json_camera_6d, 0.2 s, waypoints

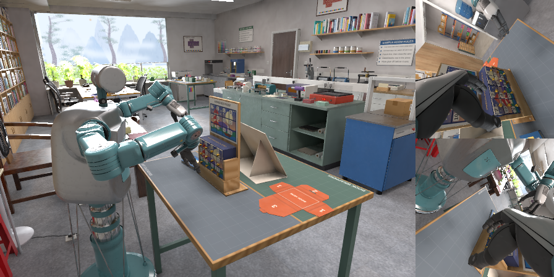R -58 111 1029, 33 84 44, -48 -25 84, 68, tips 15 5 125, 21 88 125, 4 89 125. L -115 -62 1295, 29 76 58, -78 -16 61, 68, tips 15 -5 124, 21 -88 125, 4 -89 125. Base. Camera 628, -3 -95 -30
{"right": {"position": [-0.058, 0.111, 1.029], "rotation": [-0.812, 0.489, -0.320, -0.482, -0.251, 0.840], "gripper": 0.068, "thumb": [0.015, 0.005, 0.125], "index": [0.021, 0.088, 0.125], "middle": [0.004, 0.089, 0.125]}, "left": {"position": [-0.115, -0.062, 1.295], "rotation": [-0.558, 0.628, -0.542, -0.776, -0.164, 0.608], "gripper": 0.068, "thumb": [0.015, -0.005, 0.124], "index": [0.021, -0.088, 0.125], "middle": [0.004, -0.089, 0.125]}, "base": [0.000, 0.000, 0.000]}

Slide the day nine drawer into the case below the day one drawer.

{"done": true}
